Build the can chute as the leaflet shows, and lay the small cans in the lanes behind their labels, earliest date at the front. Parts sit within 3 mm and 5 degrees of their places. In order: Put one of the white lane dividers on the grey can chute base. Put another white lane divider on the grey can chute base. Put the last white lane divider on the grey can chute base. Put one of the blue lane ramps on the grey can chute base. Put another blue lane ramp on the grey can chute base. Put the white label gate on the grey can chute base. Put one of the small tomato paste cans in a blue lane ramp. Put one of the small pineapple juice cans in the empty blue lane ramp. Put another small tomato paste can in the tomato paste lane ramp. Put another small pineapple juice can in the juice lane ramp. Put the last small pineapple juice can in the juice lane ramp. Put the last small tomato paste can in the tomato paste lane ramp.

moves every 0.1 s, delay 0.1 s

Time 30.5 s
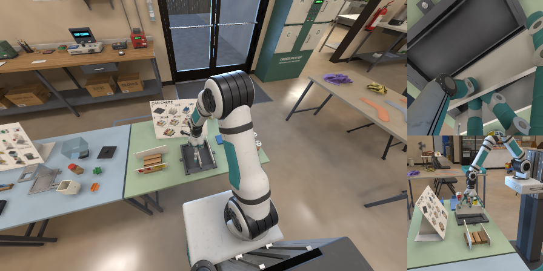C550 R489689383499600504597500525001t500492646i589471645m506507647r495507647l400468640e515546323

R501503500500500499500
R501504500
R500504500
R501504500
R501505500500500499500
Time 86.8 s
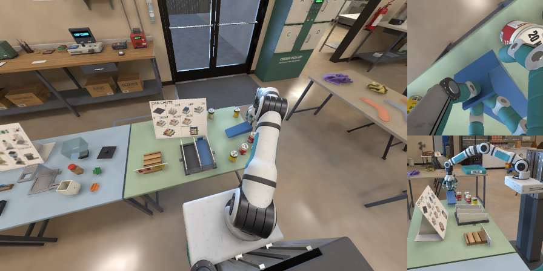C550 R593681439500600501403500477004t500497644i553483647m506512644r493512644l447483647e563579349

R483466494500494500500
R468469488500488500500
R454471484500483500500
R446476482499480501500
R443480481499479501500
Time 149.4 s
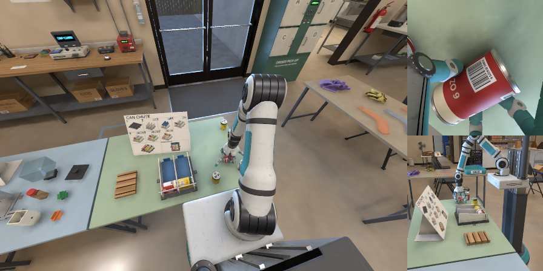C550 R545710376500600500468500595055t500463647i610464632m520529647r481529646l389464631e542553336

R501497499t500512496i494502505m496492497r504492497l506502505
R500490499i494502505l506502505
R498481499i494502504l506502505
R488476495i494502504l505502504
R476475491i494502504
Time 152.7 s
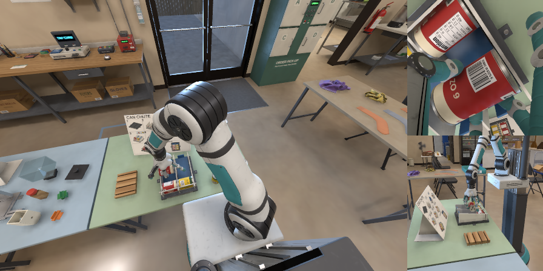C550 R446685341500600500475500597054t500464647i589471645m520529647r481528647l401468640e497543303

R501499499
R501502499
R502505499499499500500
R502507500
R501509500
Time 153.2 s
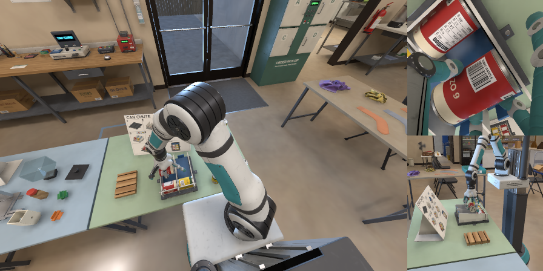C550 R446687341500600500474501597054t500464647i589471645m520529647r481528647l401468640e497544304

R501512499
R501515499
R501516499
R502515499
R502513499
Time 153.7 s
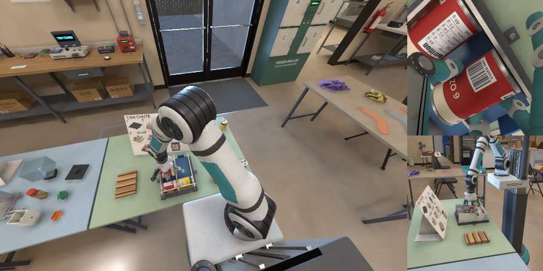C550 R446696341500600499474501597054t500464647i589471645m520529647r481528647l401468640e492549308

R501511499
R501508500
R501504500
R501501499
hold
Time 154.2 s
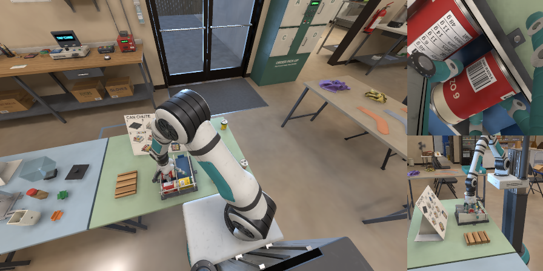C550 R446701341500600499474501597054t500464647i589471645m520529647r481528647l401468640e489551309

Rm498491497r503490497
hold
R502499500t500509497m498493498r502493498
Rt500503499m499498499r501498499
R501500499t500500499m500501500r500501500
Rt500499500r499501500
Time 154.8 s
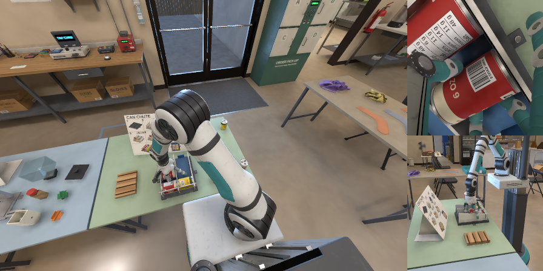C550 R446701341500600499474501597056t500462647i589471645m520530647r481529647l401468640e489551310

Rm501501500
R501499500t500499500m501501500r499501500
Rt500498500m502503500r498502500
Rt500496500m502503500r498503500
R501497499t500497500
R501490499t500499500m501501500
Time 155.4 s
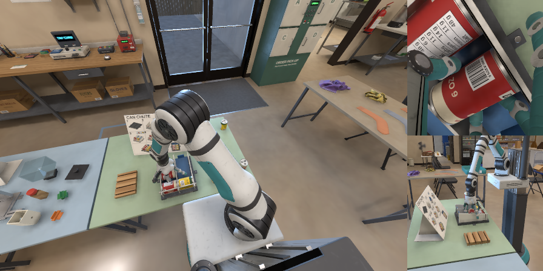C550 R446701341500600499474501597063t500459647i589471645m522533647r479532647l401468640e489551310

R501480499
R501469499
R502463500t500501500i504499498m501500500r499501500l498499498
R501467500t500501500i511496494l494498495
R501477500i515495491r498500500l495498496
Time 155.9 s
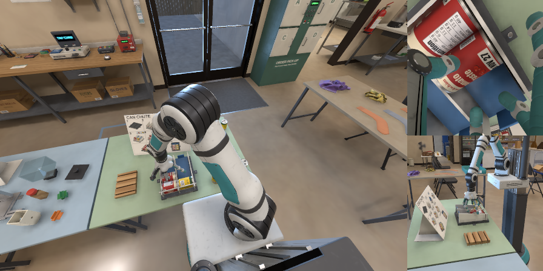C550 R446687341500600500474500597065t500458647i591471644m523533647r478533647l401468641e497543304

R501488499500500500500t500501500i514495491l488496490
Ri512496491
Ri509497493l492498494
hold
Ri503499497l496499497 B500499500
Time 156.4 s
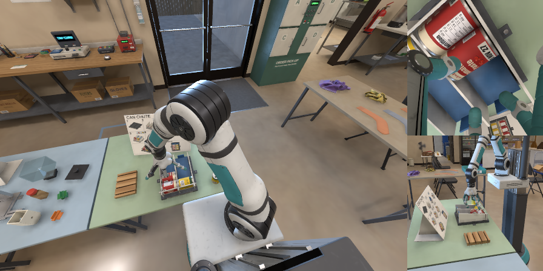C550 R446683341500600500474500597065t500460647i610464632m523533647r476533647l392465634e499542303

Rl496498496 B496492500
B489479500
Ri501500499l497499497 B482466499
B479459499
Rl497499497 B479459499
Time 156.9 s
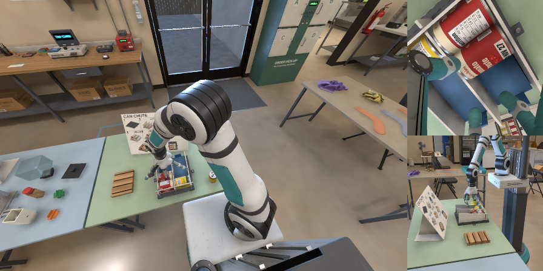C550 R447683341500600500474500597065t500460647i612463630m523533647r476533647l390464632e503541302

Rl497499497 B483466500
B490480500
Rl497499497
hold
hold
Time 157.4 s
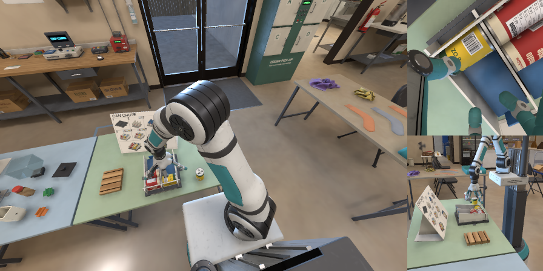C550 R445683341500600500474500597065t500460647i613464629m523533647r476533647l389464631e497542303

hold
hold
hold
hold
hold
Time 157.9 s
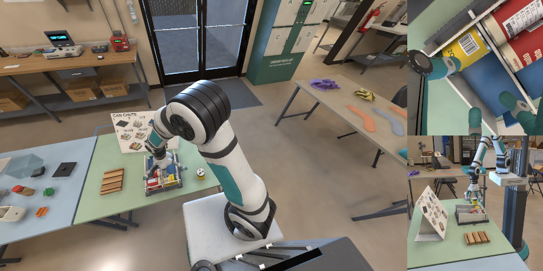C550 R446683341500600500474500597065t500460647i613464629m523533647r476533647l389464631e498542303

R506492499501499499500
R513484499501499498500
R528481500502497495500
R544484500504495492500
R556490500505494490500
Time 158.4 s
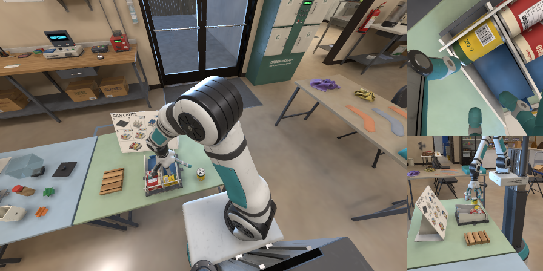C550 R457677342507600503470499595065t500460647i613464629m523533647r476533647l389464631e506537298

R563497499505493488500
R566504500505492487500
R564509500505493487500
R554517500504494488500
R541522500503495491500
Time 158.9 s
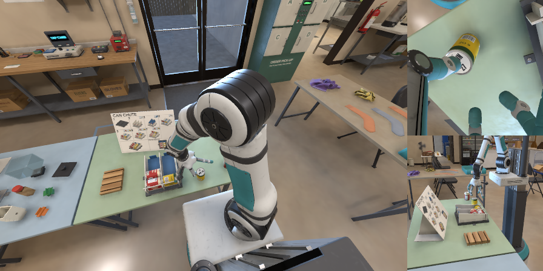C550 R489680342526596513458499591065t500460647i613464629m523533647r476533647l389464631e513534297

R524523499502497494500
R510520499
R503512499
hold
hold
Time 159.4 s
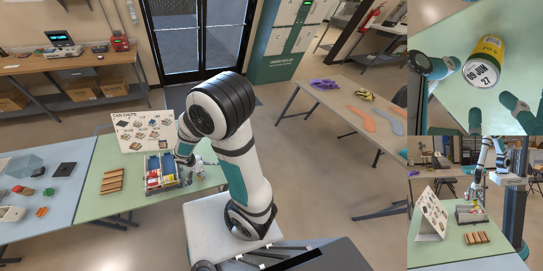C550 R496688342531594516455500589065t500460647i613464629m523533647r476533647l389464631e508537302

hold
R501504500
R501509500500501500500
R502516500
R501521500
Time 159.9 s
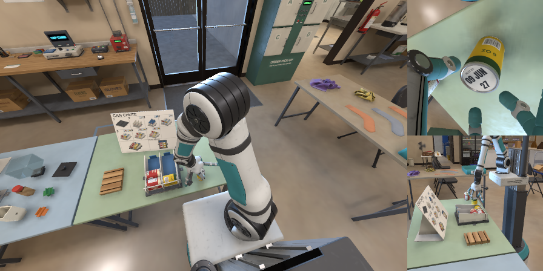C550 R496692342531594515456500590065t500460647i613464629m523533647r476533647l389464631e505540305

R501524500
R501524499
R501519499
R501514499500500501500
R501507499
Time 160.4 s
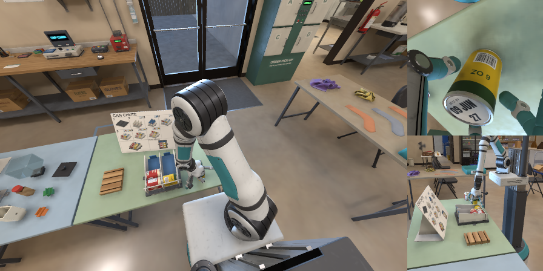C550 R496704342531594515456500590065t500460647i613464629m523533647r476533647l389464631e498547312

hold
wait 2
Rt500505500m498496500r502497500l499500498
R501500500t500508500m496493500r505494500
Rt500508500m494491500r506491500
Rt500506500m497495500r503495500l497499497
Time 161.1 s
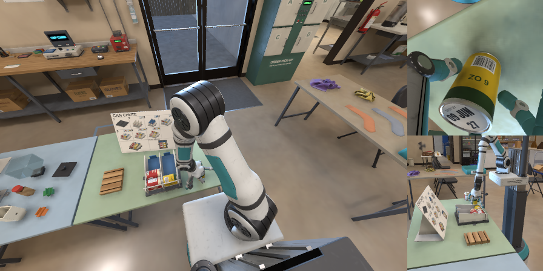C550 R496704342531594515456500590055t500465647i613464629m521529647r479529647l391465632e497548313

Rt500500499m500499499r503495499
Rt500505498i499500501m498497498r502497498
Rt500509496i496501504m496494497r504495497l499499499
R501498499t500512496i494502505m494492497r505494497l503501502
R501490499i494502505l506502505
R501481500499499501500i494502505r504493497l506502505
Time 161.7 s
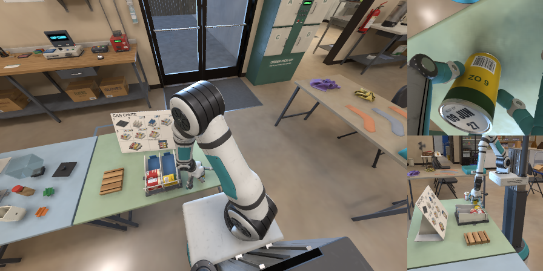C550 R496704342531594515456500590050t500467647i608465633m520527647r481527647l393465635e498547312

R498476506496497504500i494502505l504501503
R496476512493496507500i494502505l502501502
R495482515491495509500i494502504l502501501
R495490515491494509500
R494494514491494509500
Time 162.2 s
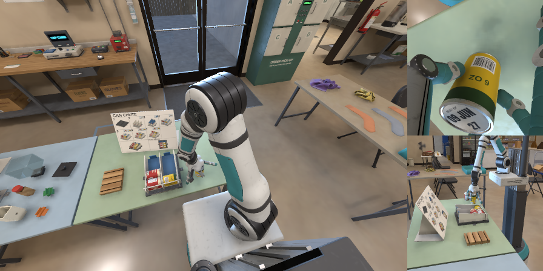C550 R493694347520598506450504587050t500467647i600468640m520527647r481527647l401468641e509540310

R494495514491494510500i496501502r505493497
R494496517490493511500i495502503l497499498
R493497519489493513500
R492499520489492514500i495502502
R491502522489491517500
